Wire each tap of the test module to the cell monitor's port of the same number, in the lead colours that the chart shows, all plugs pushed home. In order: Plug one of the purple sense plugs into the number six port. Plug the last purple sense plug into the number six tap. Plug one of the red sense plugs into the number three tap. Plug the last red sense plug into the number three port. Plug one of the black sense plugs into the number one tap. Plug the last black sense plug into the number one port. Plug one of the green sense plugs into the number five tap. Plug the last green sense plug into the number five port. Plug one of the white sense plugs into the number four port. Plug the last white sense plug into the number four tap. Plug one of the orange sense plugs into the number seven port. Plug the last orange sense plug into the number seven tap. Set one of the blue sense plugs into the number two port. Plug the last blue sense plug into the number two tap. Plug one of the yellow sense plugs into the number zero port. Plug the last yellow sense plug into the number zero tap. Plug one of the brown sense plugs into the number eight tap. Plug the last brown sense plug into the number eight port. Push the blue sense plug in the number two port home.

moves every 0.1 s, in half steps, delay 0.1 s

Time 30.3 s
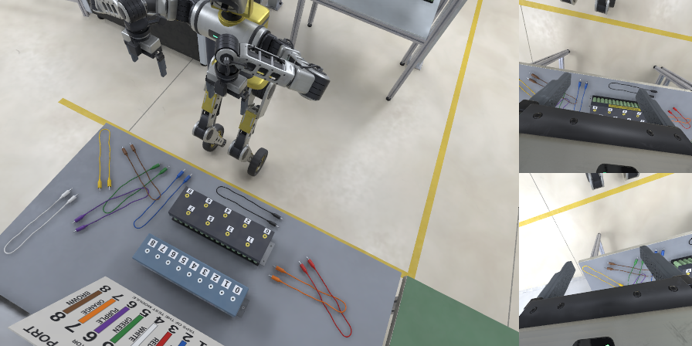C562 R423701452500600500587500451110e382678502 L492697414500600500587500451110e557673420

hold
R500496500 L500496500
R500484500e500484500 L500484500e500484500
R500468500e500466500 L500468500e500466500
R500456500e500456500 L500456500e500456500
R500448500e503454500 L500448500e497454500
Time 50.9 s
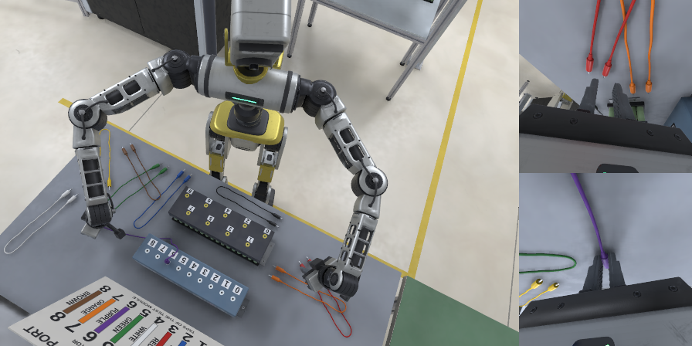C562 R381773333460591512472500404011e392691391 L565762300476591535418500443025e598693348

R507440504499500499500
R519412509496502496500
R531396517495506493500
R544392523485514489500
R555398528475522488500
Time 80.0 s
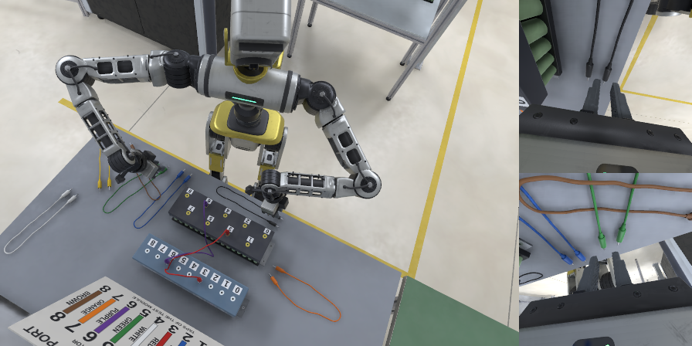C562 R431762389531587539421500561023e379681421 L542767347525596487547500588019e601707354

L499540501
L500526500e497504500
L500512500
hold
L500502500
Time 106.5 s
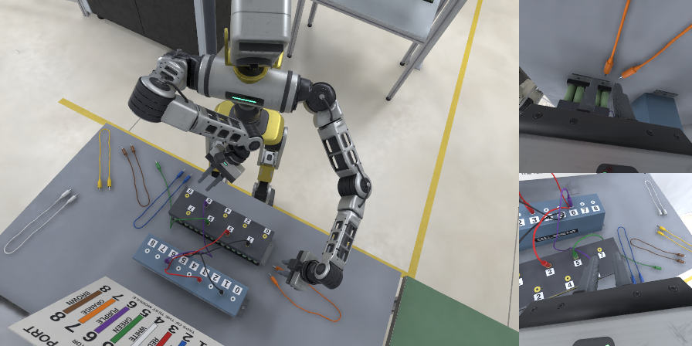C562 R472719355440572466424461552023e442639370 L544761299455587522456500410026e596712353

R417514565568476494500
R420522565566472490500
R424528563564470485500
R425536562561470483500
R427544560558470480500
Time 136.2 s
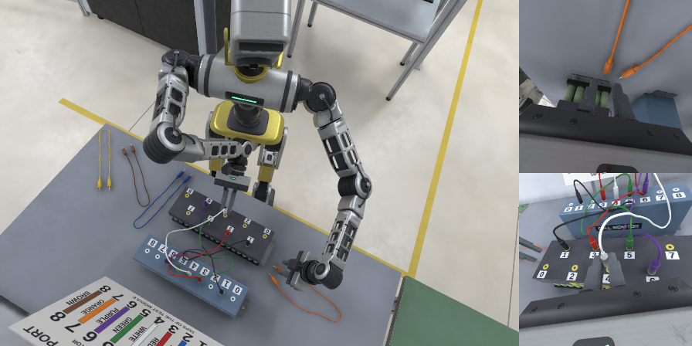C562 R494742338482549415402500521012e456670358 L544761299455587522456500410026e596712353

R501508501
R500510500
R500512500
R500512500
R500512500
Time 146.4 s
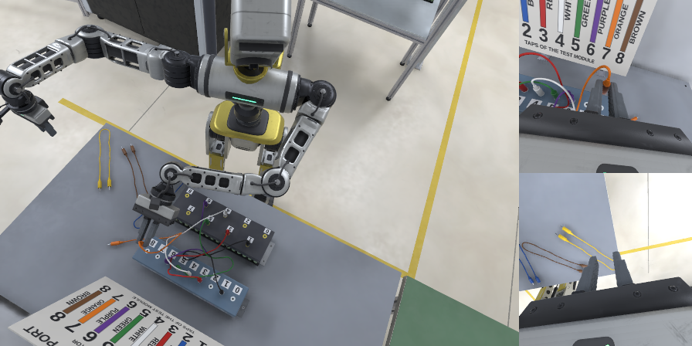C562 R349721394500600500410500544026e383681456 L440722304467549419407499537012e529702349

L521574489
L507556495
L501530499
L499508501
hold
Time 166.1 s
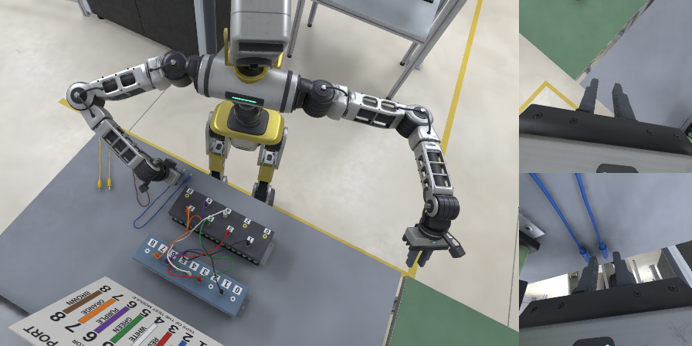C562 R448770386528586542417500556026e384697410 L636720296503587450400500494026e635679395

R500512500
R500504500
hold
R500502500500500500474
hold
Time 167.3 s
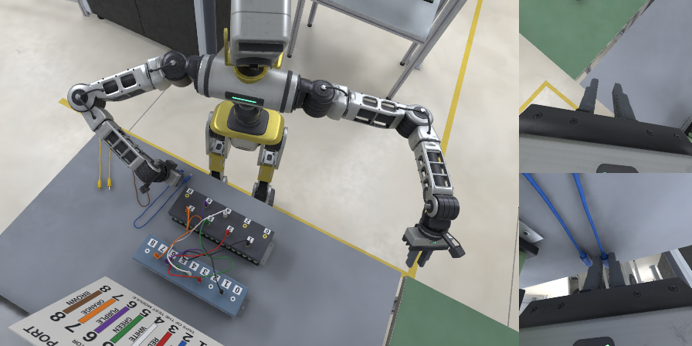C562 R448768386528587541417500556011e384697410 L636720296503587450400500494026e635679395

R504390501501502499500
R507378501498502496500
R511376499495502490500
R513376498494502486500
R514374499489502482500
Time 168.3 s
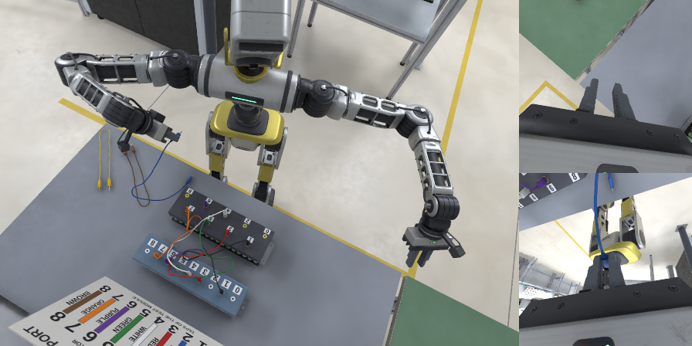C562 R454698385551583521424532557011e379677423 L636720296503587450400500494026e635679395

R517372499476506479500
R515372498475506480500
R514372494474506481500
R511372491472504483500
R508372488471502487500e512458465
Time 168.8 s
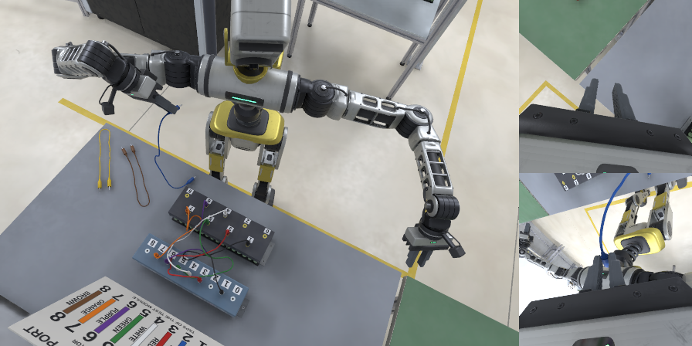C562 R458663384565576498434557549011e380669420 L636720296503587450400500494026e635679395

R502374480470502489500e517452464
R495376466468500490500e521450459
R482386449467498492500
R474400430466498496500
R480422412467496497500
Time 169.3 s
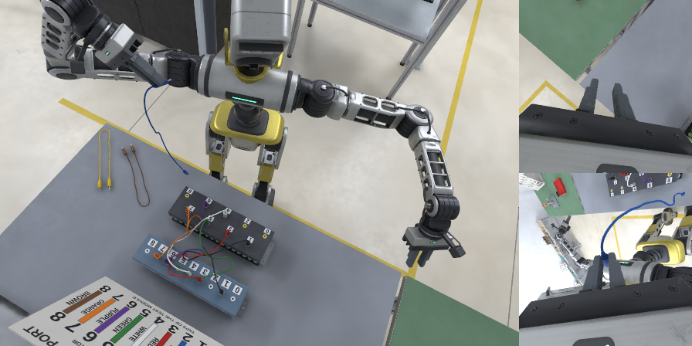C562 R455632373570568477438573529011e386656408 L636720296503587450400500494026e635679395

R501444401467494500500
R537462399466492502500
R573474407463492502500
R596484417463490502500
R605490428465488503500
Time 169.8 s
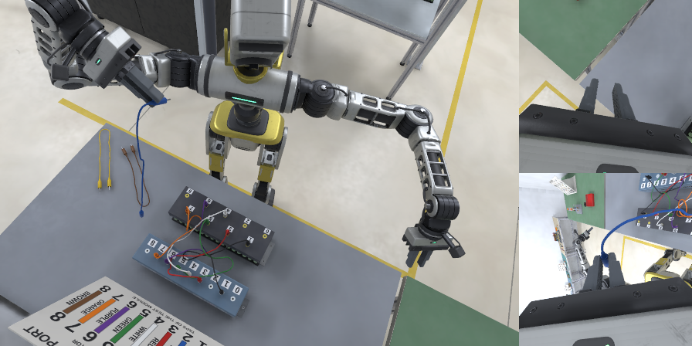C562 R464622350571560464436577502011e395651396 L636720296503587450400500494026e635679395

R609494434465486503500
R612496436463486505500
R613498438463484505500
R614498439465484503500
R613498438468484503500
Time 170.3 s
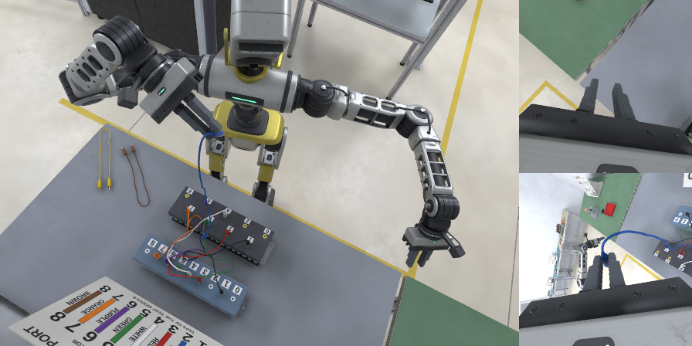C562 R495620333574550456435569468011e409647381 L636720296503587450400500494026e635679395

R613498438468486503500
R614500439468486503500
R613504441469488504500
R612512445470490503500
R611520449472490501500
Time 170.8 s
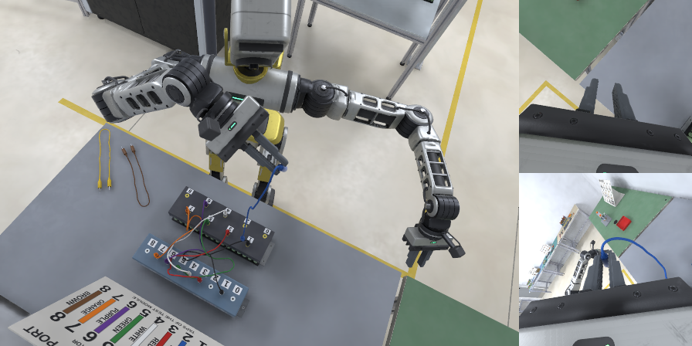C562 R529621315579539453439551440011e436645368 L636720296503587450400500494026e635679395

R604532454476492503500
R597540461479494502500
R590548469483494501500
R582554475489494501500
R574560481492496500500
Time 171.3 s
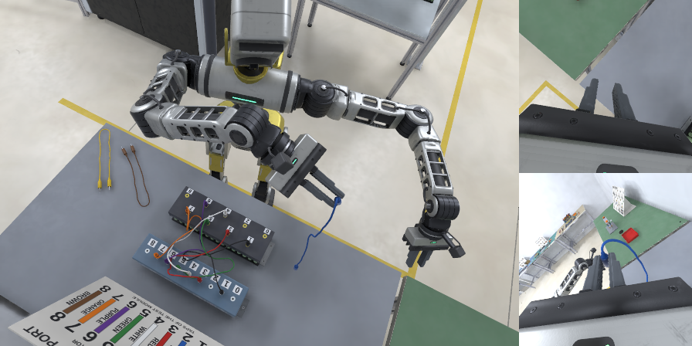C562 R555632305582533452442538428011e456650363 L636720296503587450400500494026e635679395

R567562485493498502500
R556562489493498502500
R548562489493500502500
R538562488493502502500
R531564490493502502500
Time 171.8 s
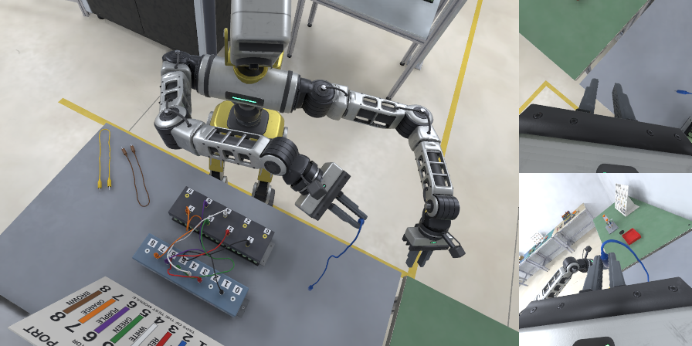C562 R569648302582531451443533425011e464657361 L636720296503587450400500494026e635679395

R518570489492502500500
R504580487490504502500
R475594483492512506500
R447602479493520510500
R422596476497528516500
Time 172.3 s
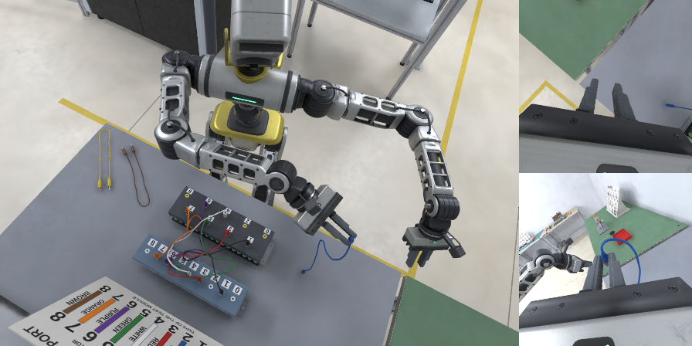C562 R566673298575530441434524428011e459667358 L636720296503587450400500494026e635679395

R407586472500538518500
R398578470502546518500
R392570470504550517500e469514499
R387562470505554515500e476508500
R384558470506556514500e487506499
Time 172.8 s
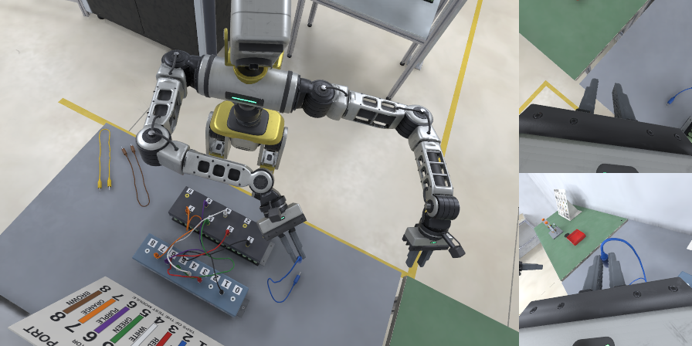C562 R541693291543540419410513458011e449672357 L636720296503587450400500494026e635679395

R384558473508558512500
R383556475508556512500
R383558475506554511500
R384562479506550508500
R392570483506542505500
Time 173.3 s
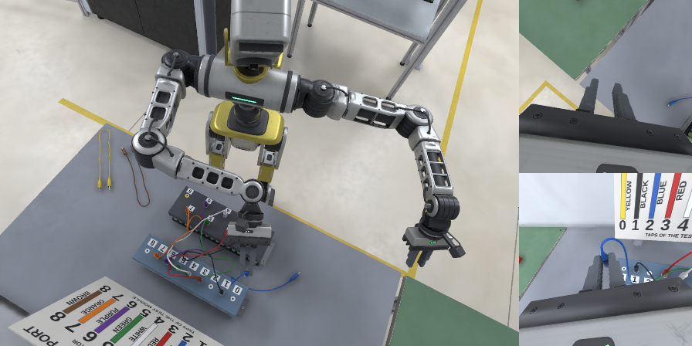C562 R506711283490548413401503514011e444678357 L636720296503587450400500494026e635679395

R400578482506536505500e485516502
R421582485504524504500e490514502
R449582491501512501500e493524502
R473574497500506500500e503524500
R490556499e513510498
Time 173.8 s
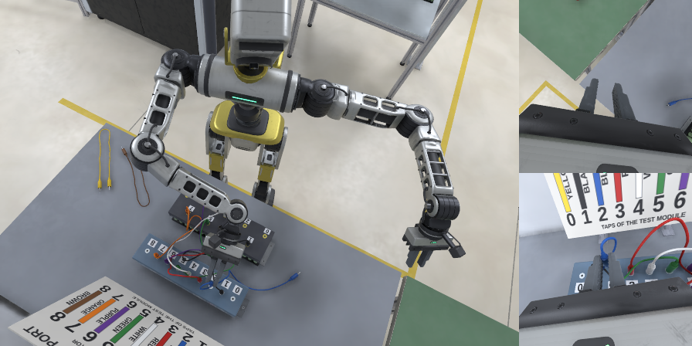C562 R487733280471550418406500533011e442684358 L636720296503587450400500494026e635679395

R500530500e508498500
Re503498500
hold
hold
hold
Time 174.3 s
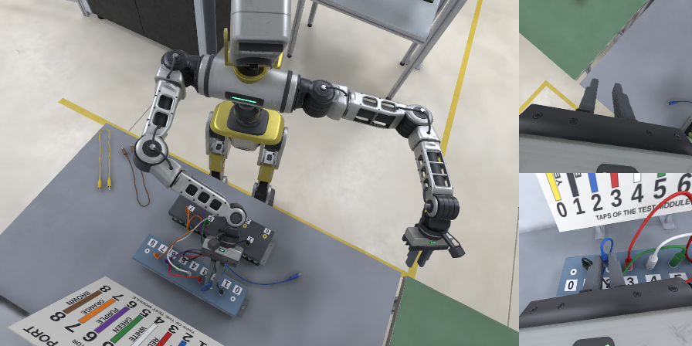C562 R487737280471550418406500533011e443684358 L636720296503587450400500494026e635679395

hold
R500504500
R501508501499500501500
R501510501
R500510500
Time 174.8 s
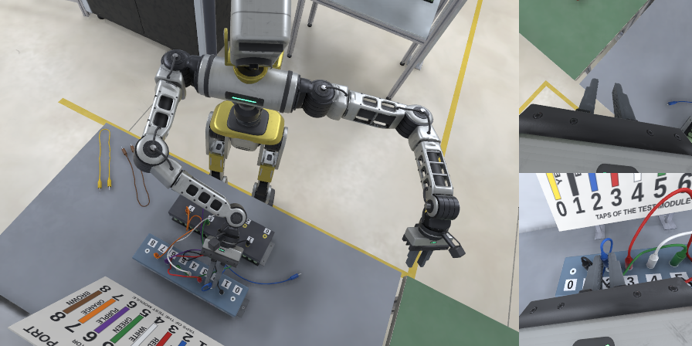C562 R487738281471549418406500533011e443685358 L636720296503587450400500494026e635679395

R500512500
R500512500e507498498
Re507492498
R500506500
hold
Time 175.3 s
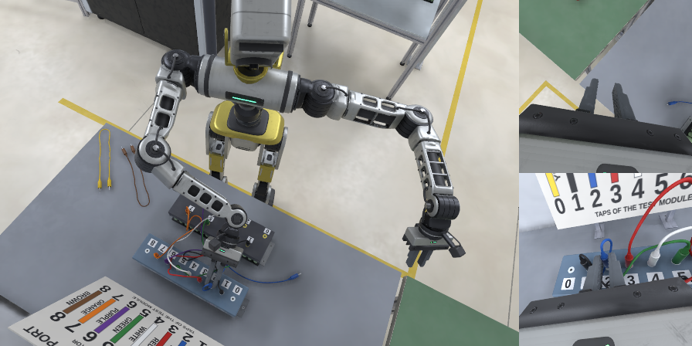C562 R487740281471549418406500533011e445685358 L636719296503587450400500494026e635679395

hold
R500512500
R500518500
R500520500
R500522500
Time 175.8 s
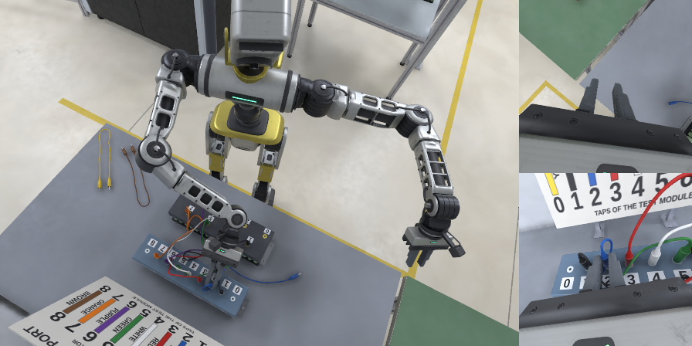C562 R487741281471548417406500533011e445686358 L636719296503587450400500494026e635679395

R500522500
R500522500
hold
hold
R500510500
R500500500
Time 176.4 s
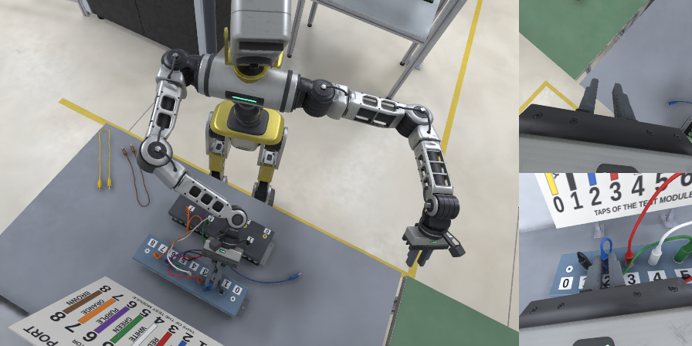C562 R487742280471547417406500533011e445686358 L636720296503587450400500494026e635679395

R500498500
hold
hold
hold
R500492500
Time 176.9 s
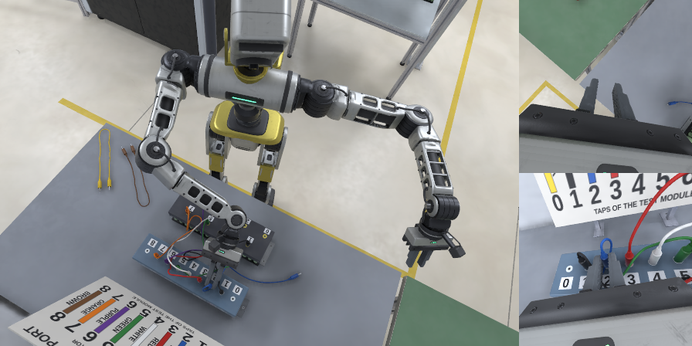C562 R487742280471549418406500533011e445686358 L636720296503587450400500494026e635679395

R500486500
R500476500
R500468500
R499466499499496501500
R496464496500490500500
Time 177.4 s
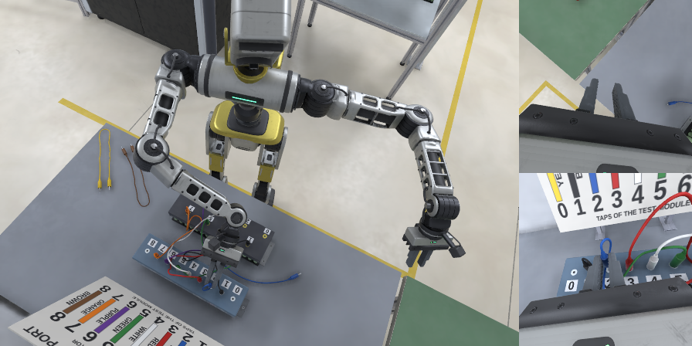C562 R487735280472549417405500532011e443682358 L636720296503587450400500494026e635679395

R487458496500482500500
R479454497500472500500
R469460496500466500500
R464472498500466500500
R473486500500474500500
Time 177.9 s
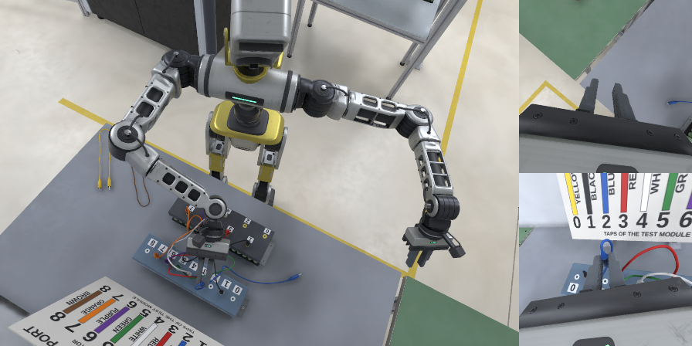C562 R481725279491549413400499510011e430675361 L636720296503587450400500494026e635679395

R486496504500484500500e467488516
R494500503500492500500
hold
hold
hold
R509490502500512500500
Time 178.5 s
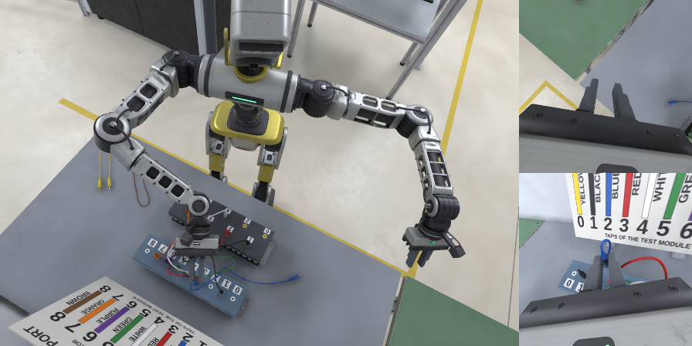C562 R478724280501549413400500499011e421672365 L636720296503587450400500494026e635679395

R522478506500524500500
R537474507500532500500
R548478503500536500500
R549488496501536501500
R548498489501536501500
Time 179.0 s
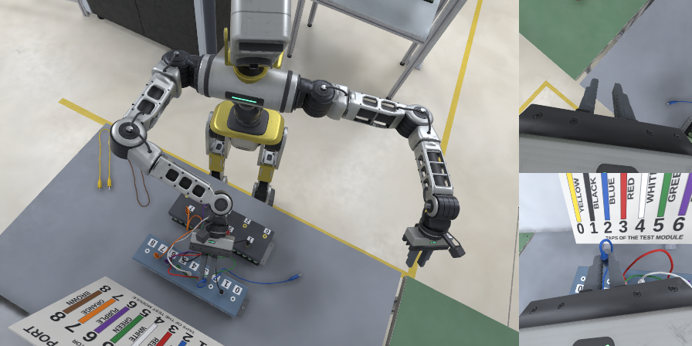C562 R487719281479549416403500524011e440672358 L636720296503587450400500494026e635679395

R537506483500536500500
R526512477499536499500
R512514478497536500500
R499518483499534501500
R492520490500530500500
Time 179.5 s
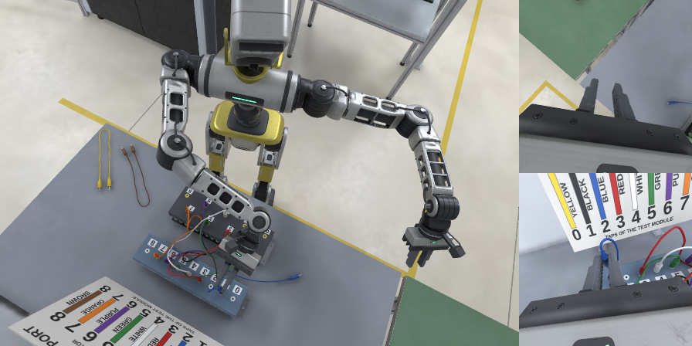C562 R494721275451549428417500556011e468681358 L636720296503587450400500494026e635679395

R487524499500526500500e555546517
R482530508500516500500e510542509
R478536515499504501500
R480534517499494501500
R482534516500488500500e444500487
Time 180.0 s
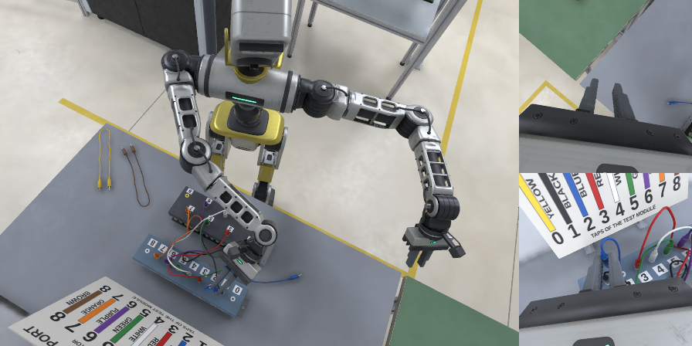C562 R490729277440549436427500568011e468689359 L636720296503587450400500494026e635679395

R485532516501488499500e449494491
R488526513501492499500e463496496
R492518509e483502498
R497508503501498501500
hold
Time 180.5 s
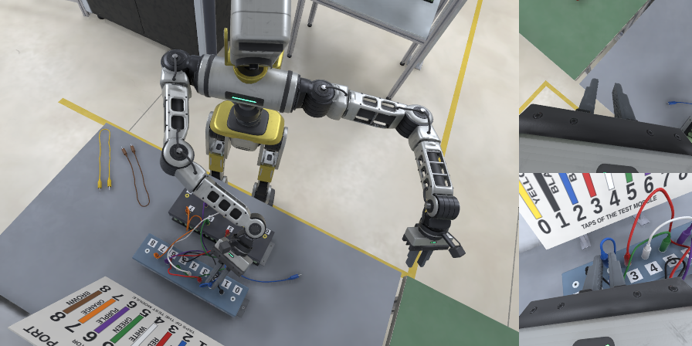C562 R487736281446549432422500562011e460688358 L636720296503587450400500494026e635679395

R499498499500500500500
hold
R500506500497500500500
R500510500
R500510500
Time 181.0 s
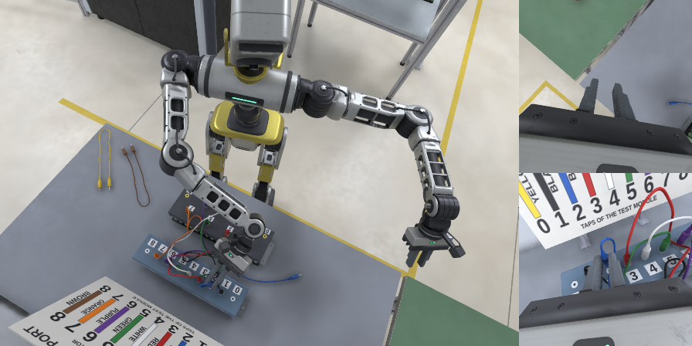C562 R487736280446549431422500562011e460689358 L636720296503587450400500494026e635679395

R500508500
R500508500
R500508500
R500510500
R500512500
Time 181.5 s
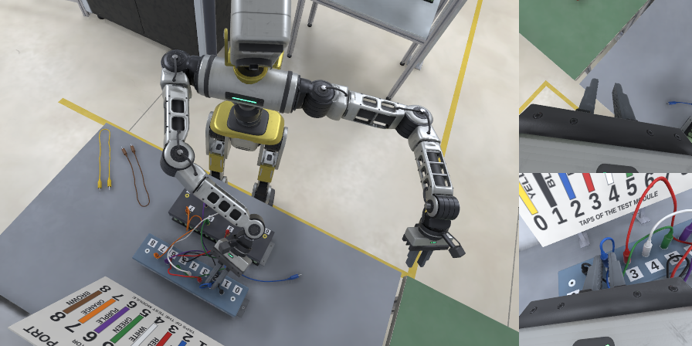C562 R487739281446548431421500562011e461690358 L636720296503587450400500494026e635679395

R500510500
R500506500500500500500
hold
hold
R500512500
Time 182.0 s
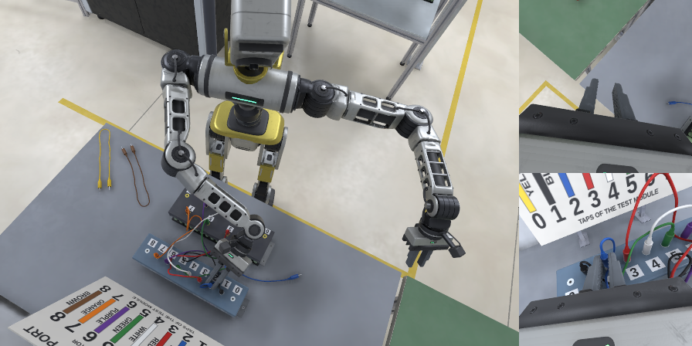C562 R487740281446548431421500562011e461691358 L636720296503587450400500494026e635679395

R500518500
R500520500
R500520500
R499520499
R499520499
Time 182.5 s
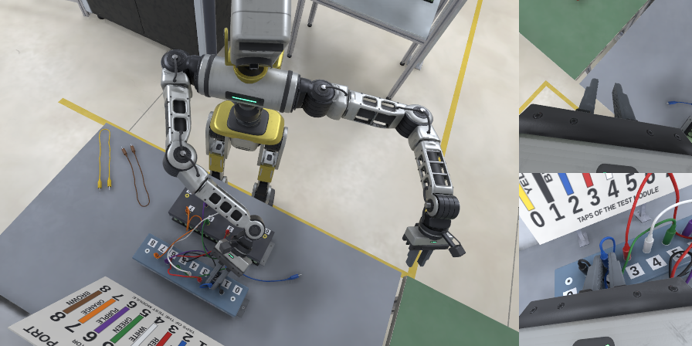C562 R487742281445546430422501562011e462692358 L636719296503587450400500494026e635679395

hold
R500518500
hold
R500518500
R500516500
R500508500
R500498500
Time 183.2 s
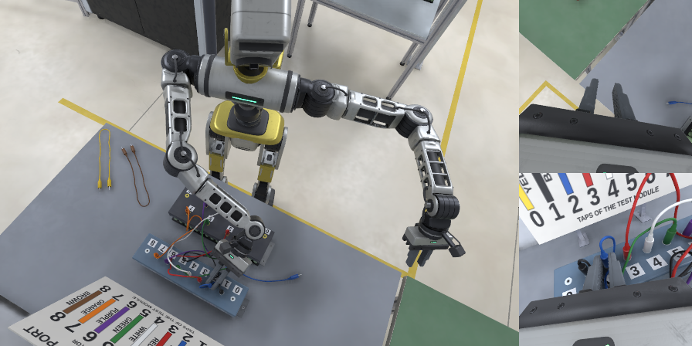C562 R487742280445546430422500562011e462693358 L636720296503587450400500494026e635679395

R500496500
hold
hold
R500498500500500500515 L474504498505506494500
R501496501500500500511 L446510497511514485500
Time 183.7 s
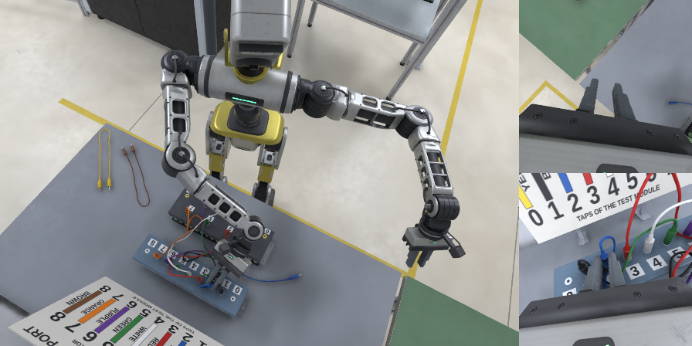C562 R487742280446548431421500562011e461692358 L636720296504587451400501494026e635679394

R508482518 L420518495519524476500
R513466536503498500500 L405524495524532470500
R495446547510494498500e447446493 L396526495528538469500
R467432551515490495500e418424493 L395528497532540470500
R434436549520492483500e386428507 L395530494533540473500e476502452
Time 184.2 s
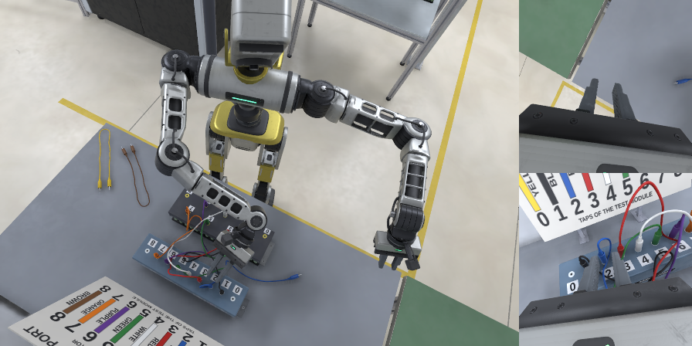C562 R488734287448551431420499560022e455685357 L614725295513593465404521521026e631681382

R413450545521498471500 L396532495534540474500e440510408
R405462549521506459500 L396534495538540475500
R404474556519516452500 L396538495537540480500
R407484567516524450500 L401542496537540483500
R412492574515528451503 L402548498540538485500
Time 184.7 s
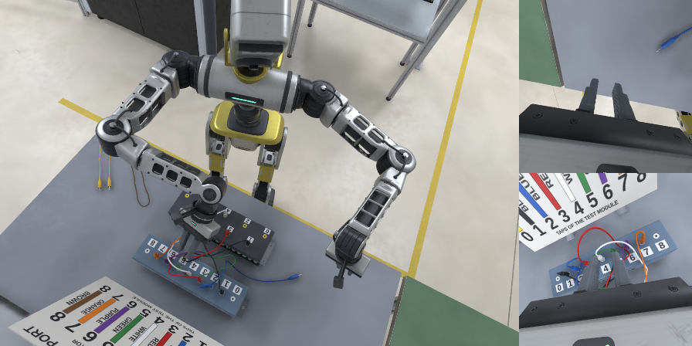C562 R466721301467575442422513561022e420674365 L585734294527596489428527563026e614683358

R415498576518534454500e401508580 L405556498540538488500
R416504581518538457500 L412562499538536491500
R419508586516542458500 L429572498532530494500
R421512587518544459500 L445578499524524497500
R424516587518546462500 L469566499511512499500
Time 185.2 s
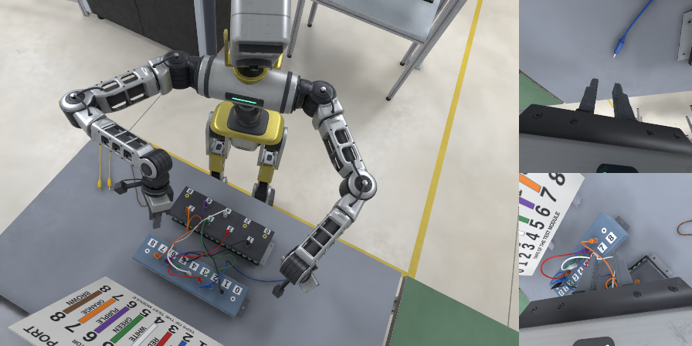C562 R443720323488591461456530585025e392677389 L561751293538592513457505590026e585690341

R425520589517548467500 L487548499503504500500
R426522587515552468500 L496526499
R426526584514556470500
R428530580511558473500 L501500499
R429532576510558474500
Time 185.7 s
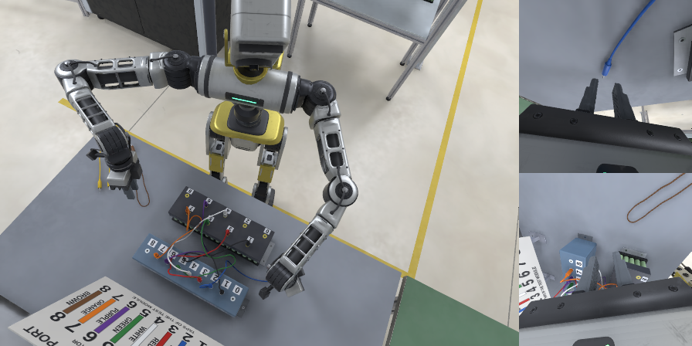C562 R420726349506597476516522596025e379681427 L556762293539590516462500593026e577696340

R427536569506560476500
R427540563502564474500
R429546554497568476500
R430550545493568478500
R434558534488568478500
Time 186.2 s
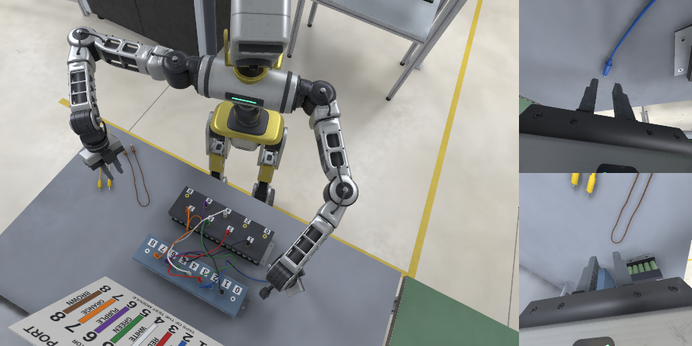C562 R402736366514595473568511572025e381678451 L556762293539591516462500593026e577696340

R436564529485566478500e523494558
R444572523483556480500
R454576515485542484500
R469566510491522492500
R486548504496508499500
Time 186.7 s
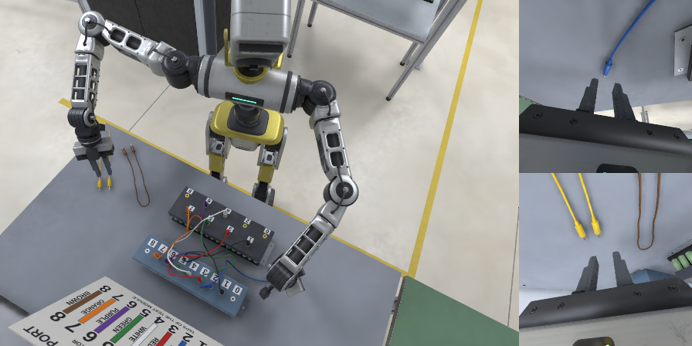C562 R386755373512588453597500523025e386676464 L556762293539591516462500593026e577696340

R496524502499502501500
R499508501
hold
hold
L500522500500504500500
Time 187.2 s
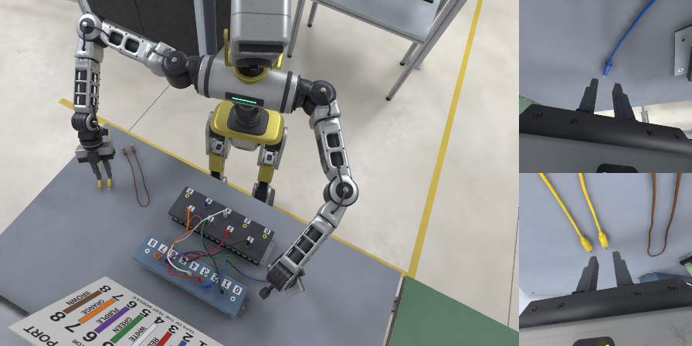C562 R384762374510587451598500520025e385676462 L556762293539591516462500593026e577696340

L499544499500506500500
L501550499500506500500
L501540499500504500500
L499526499
L500514500
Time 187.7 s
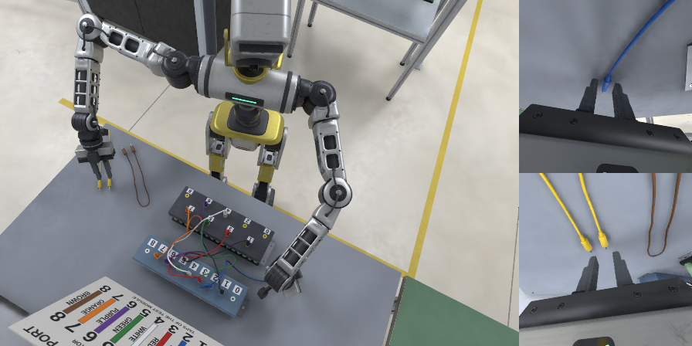C562 R384762374510587451598500520025e385676462 L556772293540591515466500594026e575700341

hold
hold
hold
L500502500500500500475
hold
hold
